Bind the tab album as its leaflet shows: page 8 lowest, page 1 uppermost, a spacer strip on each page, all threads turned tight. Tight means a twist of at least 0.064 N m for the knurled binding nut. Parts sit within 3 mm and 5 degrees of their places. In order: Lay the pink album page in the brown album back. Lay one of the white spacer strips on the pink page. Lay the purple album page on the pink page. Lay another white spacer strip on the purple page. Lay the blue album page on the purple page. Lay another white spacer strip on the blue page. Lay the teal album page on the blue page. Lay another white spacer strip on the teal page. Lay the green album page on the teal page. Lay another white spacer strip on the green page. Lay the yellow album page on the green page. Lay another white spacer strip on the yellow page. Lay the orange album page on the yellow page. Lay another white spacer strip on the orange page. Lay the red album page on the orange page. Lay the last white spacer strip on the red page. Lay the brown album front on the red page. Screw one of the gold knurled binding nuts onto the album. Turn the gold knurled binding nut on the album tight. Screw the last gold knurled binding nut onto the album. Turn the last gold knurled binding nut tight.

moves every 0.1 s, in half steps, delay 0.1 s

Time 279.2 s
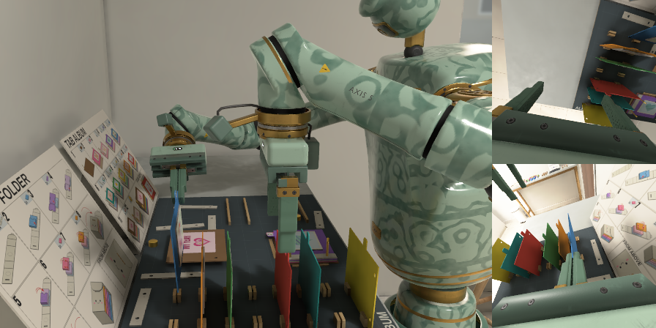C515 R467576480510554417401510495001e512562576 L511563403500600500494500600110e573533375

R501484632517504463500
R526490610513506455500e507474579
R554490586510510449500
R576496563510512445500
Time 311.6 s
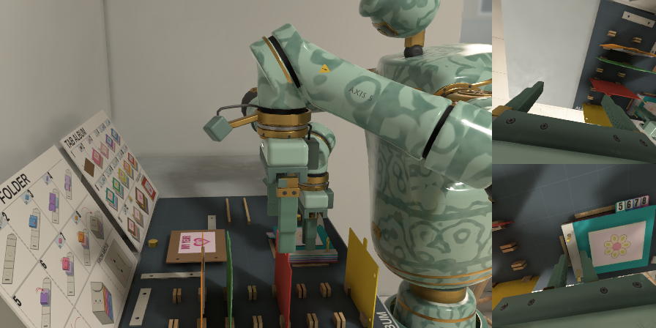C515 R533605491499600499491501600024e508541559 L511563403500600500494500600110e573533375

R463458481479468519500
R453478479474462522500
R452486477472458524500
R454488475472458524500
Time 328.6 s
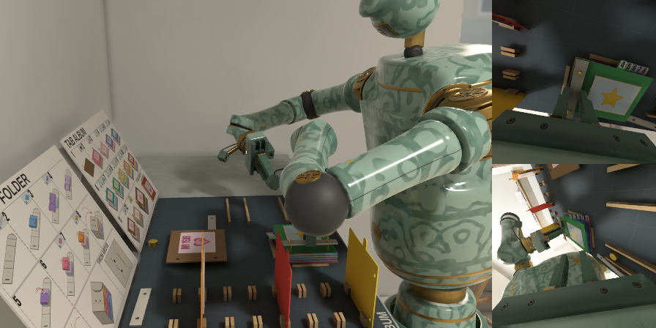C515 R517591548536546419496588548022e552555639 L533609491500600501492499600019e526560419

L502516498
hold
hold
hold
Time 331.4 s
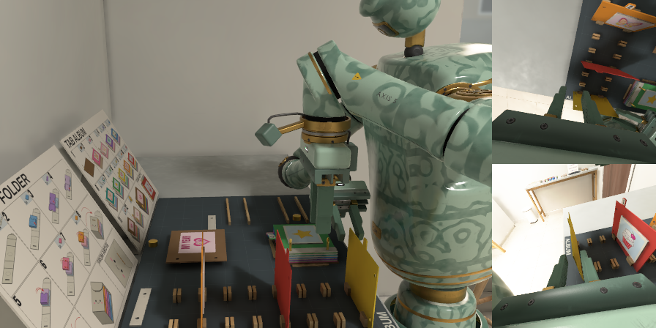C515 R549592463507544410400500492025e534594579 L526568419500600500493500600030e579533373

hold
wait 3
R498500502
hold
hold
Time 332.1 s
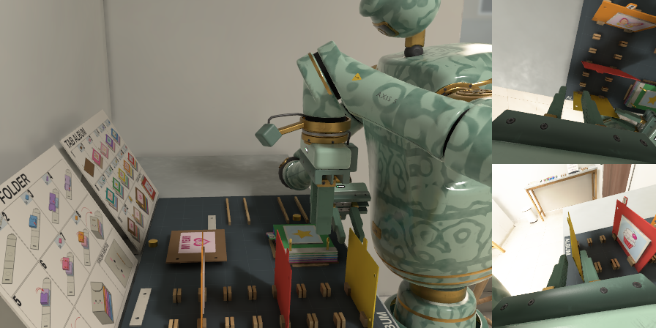C515 R549593463507544410400500493025e534594580 L526569419500600500493500600030e579533373

hold
R500500500500500500475
hold
hold
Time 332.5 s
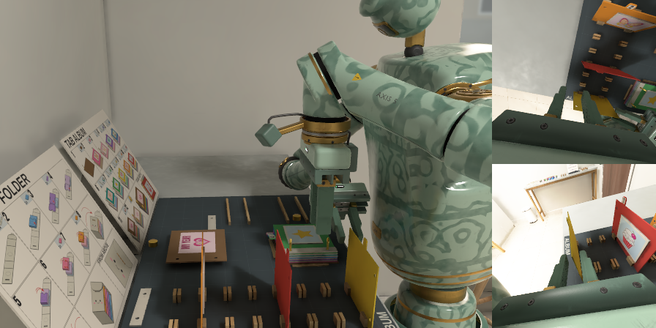C515 R549593463507544410400500493001e534594580 L526569419500600500493500600030e579533373

hold
hold
hold
Re484488501
Re454456505
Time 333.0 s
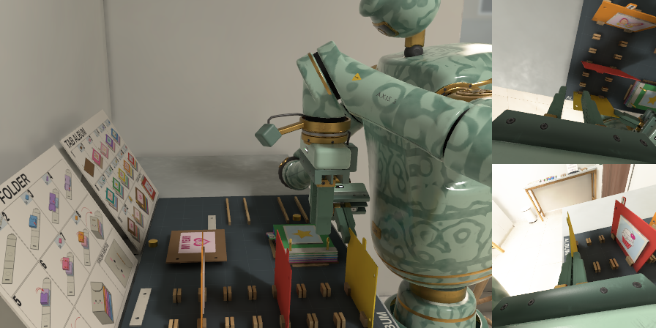C515 R549593463506544410400499493001e533593580 L526569419500600500493500600030e579534373

Re433430505
Re432418501
Re438416496
Re445412490
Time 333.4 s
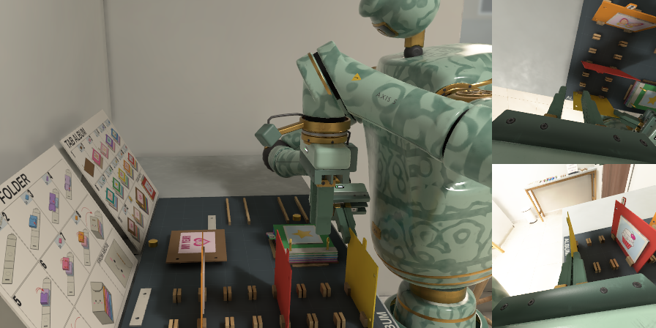C515 R549593463506544410400499493001e520578580 L526569419500600500493500600030e579534373

Re451414485
Re457416479
Re466418476
Re472418474
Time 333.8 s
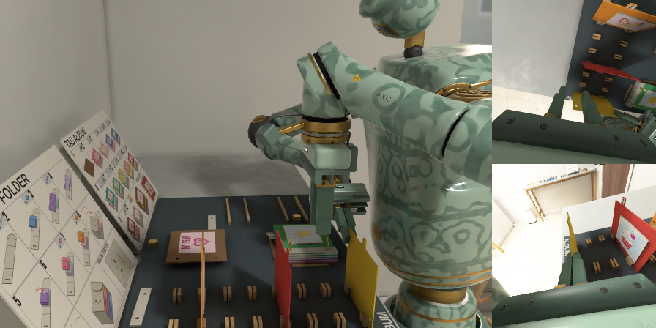C515 R549593463506543410400499493001e511561576 L526569419500600500493500600030e579534373

Re478420470
R502500502e482420467
Re488422465
Re493424463
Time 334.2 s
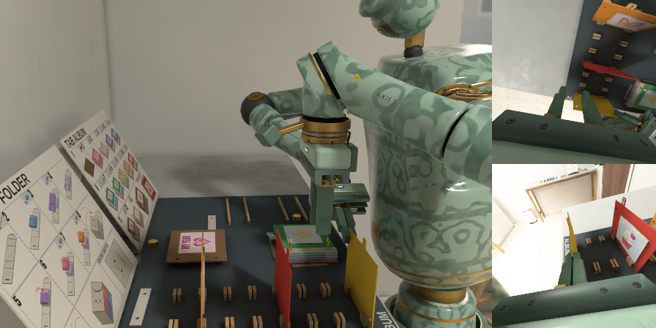C515 R549593463507543410400499492001e507545570 L526569419500600500493500600030e579534373

Re497422460
R500502500e501424456
R500502500504502500500e507424450
Re514428447
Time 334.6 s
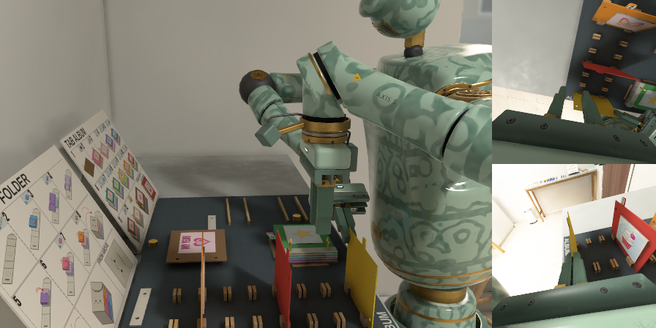C515 R549593463506543410400499493001e508530561 L526569419500600500493500600030e579534373

Re520426443
R500498502e526426444
R500480502e518436475
R501456508504498498500e516438505
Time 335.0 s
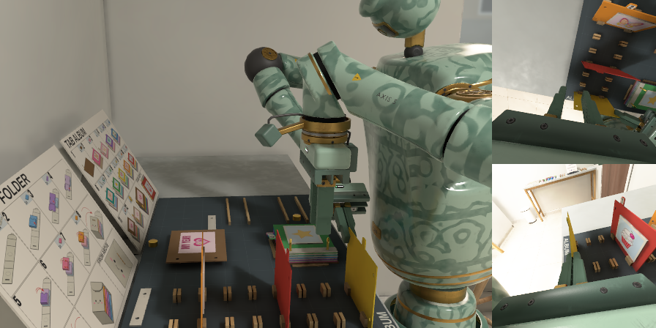C515 R549590463507544410400500493001e511516552 L526569419500600500493500600030e579534373

R499440540514496495500e521412544
R499436578527492492500e535386577
R495444606535490482500e540394613
R490456616536492472500e539430635
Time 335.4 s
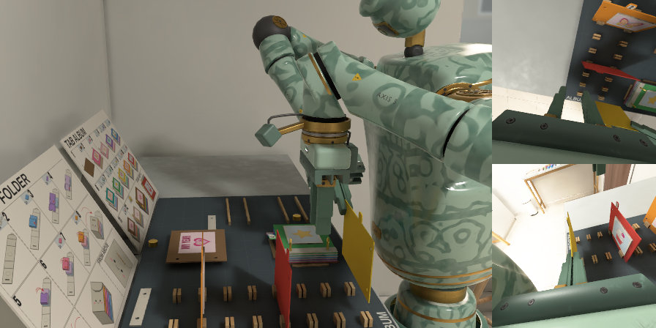C515 R548578480516560421401511488001e518496567 L526569419500600500493500600030e579534373

R484468615535496464500
R480478611533498458500
R477482603529502454500
R475484595527506452500
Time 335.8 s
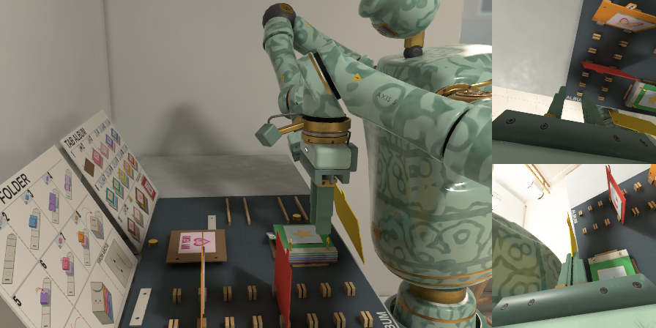C515 R544574501533568435408538493001e524494595 L526568419500600500493500600030e579534373

R471486574518512449500
R468492550507518450500
R465506540504524450500
R463520536502526450500e493570546
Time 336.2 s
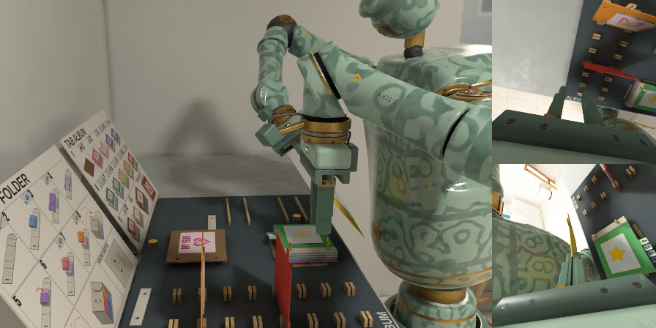C515 R537573513548559435427568508001e526502609 L526568419500600500493500600030e579534373

R464530534502526450500e493586550
R463538536501524452500e499596548
R461546535501524452500e503596542
R461548535501526452500e506584530
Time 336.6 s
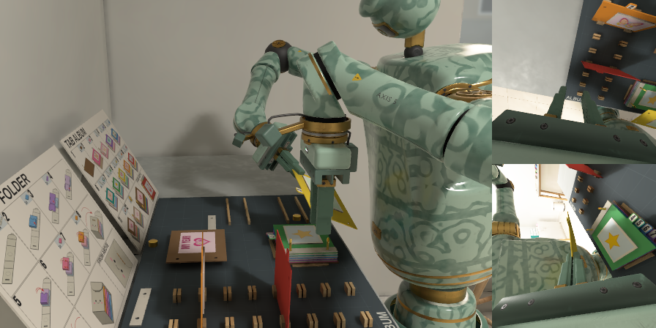C515 R529581521554541426459589519001e525521619 L526568419500600500493500600030e579534373

R462550533503526454500e510580527
R464550532503524456500e511570519
R472542526502518466500
R481530517500514476500
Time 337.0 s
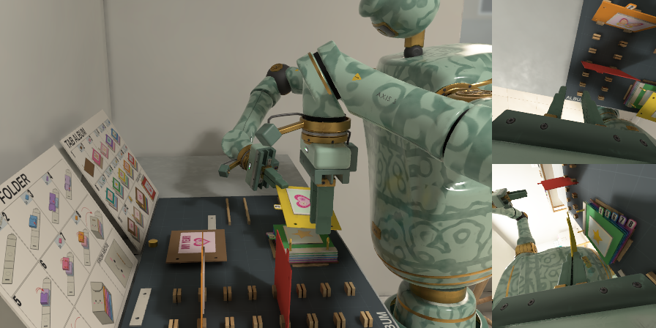C515 R522591528551526418492596525001e527536623 L526568419500600500493500600030e579533373

R489514507501508488500
hold
hold
R502500500
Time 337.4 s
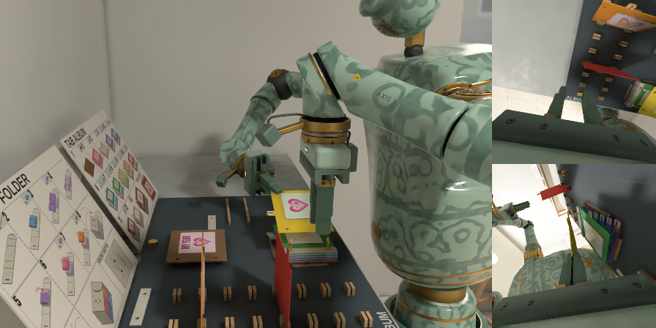C515 R520593529550523416498597526001e527537623 L526568419500600500493500600030e579533373

hold
hold
R505502488
R508504476
R508504474
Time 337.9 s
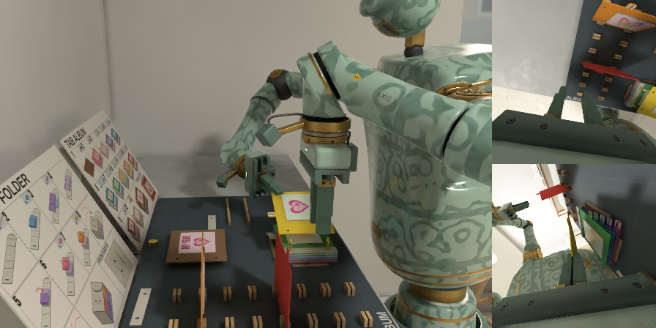C515 R521594526550524416498597526001e526538622 L526568419500600500493500600030e579533373

R505504480
R503506490
R502506498
R500510500
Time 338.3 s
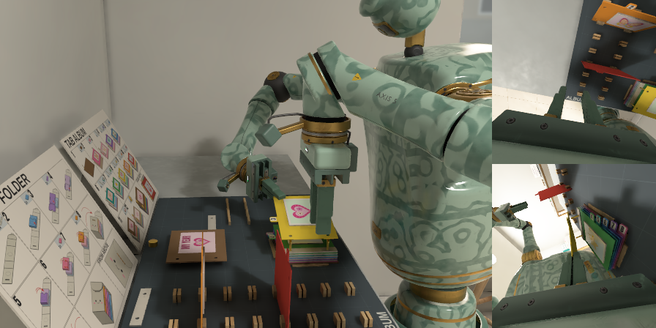C515 R522595524550523416498597526001e525539620 L526569419500600500493500600030e579533373

R500514500
R500518498
R502518498
R502510500
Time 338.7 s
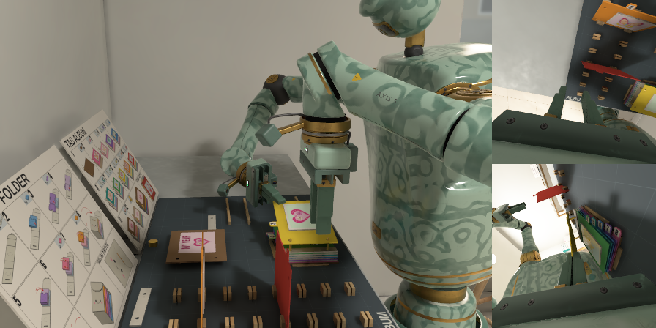C515 R522599523550523416498597526001e524542619 L526569419500600500493500600030e579533373

hold
hold
R500508500
R500516500
R500514500
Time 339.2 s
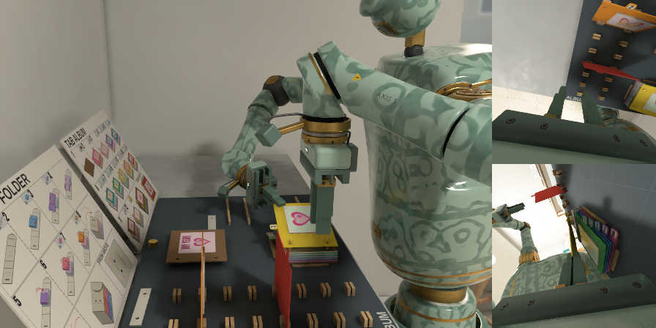C515 R522601523550523416498597526001e524543618 L526569419500600500493500600030e579533373

hold
hold
hold
hold
R502504502506504502521 L503502518500516500500
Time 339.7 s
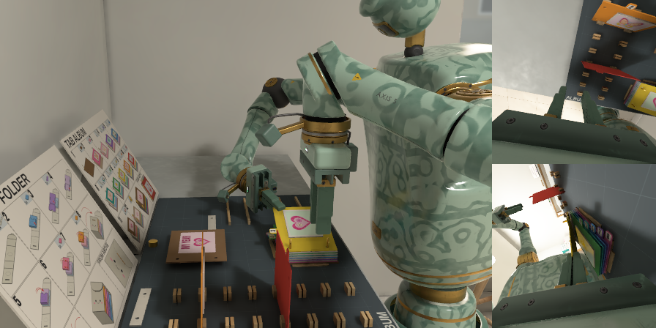C515 R522602523550524416498597526001e524543618 L526569419500600500493500600030e579533373

R502510502514510505500 L503504536500532500500
R500516504518516507500 L502506552500544500500
R500518506520518507500 L502508562500552500500
R499516516516512505500 L503508566500556500500
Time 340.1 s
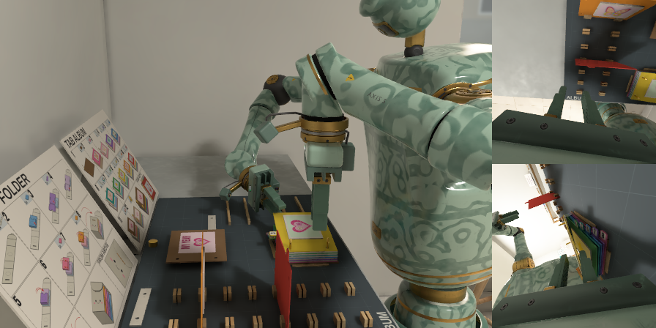C515 R522605524540535415497593537022e526540621 L527570429500600500522500597030e571534375

R498508526510506503500 L503508568500556500500
R499492536 L503508568502558500500
R495472546 L503508566502556500500
R480450555504504502500e545468545 L503508566500556500500
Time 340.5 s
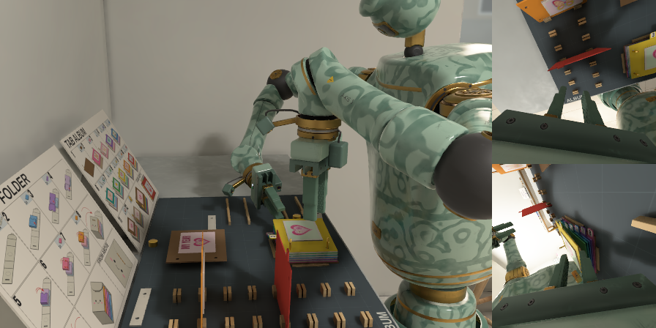C515 R521605530537539416497591541022e530536626 L527572442500600500556500583030e557536381

R463436564510510507500e555458548 L503510568500556500500
R447432570513514511500e559456544 L503508568500556500500e435506542
R435434574515516511500e555466538 L505508569502556500500e439504548
R431436573517516511500e552478532 L505510575502556500500e434512558
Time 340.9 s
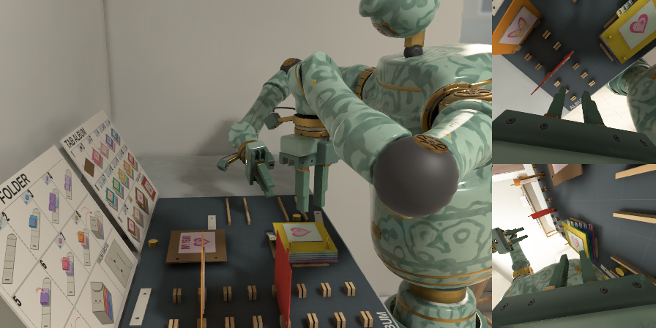C515 R512592544528547416496587548022e542528636 L528574456500600500585500553030e543538390

R429436575517518513500e546484527 L508516585502556500500e429522571
R429440575517518513500e537482519 L515524601500546500500e421526593
R433440571517516513500 L522532616500536500500e420530615
R450454555513512509500 L526536622502522500500e431532625
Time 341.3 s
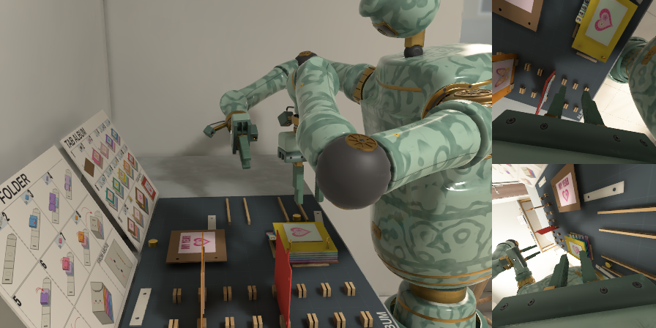C515 R497579560512560421495580559022e550524640 L530578476501600499598499519030e526543410

R467470536508508507500 L527538622502514500500e445534628
R483484517504504502500 L530540622502510500500e459534631
L529540624502510500500e473538632
L527540622502510500500e487540629
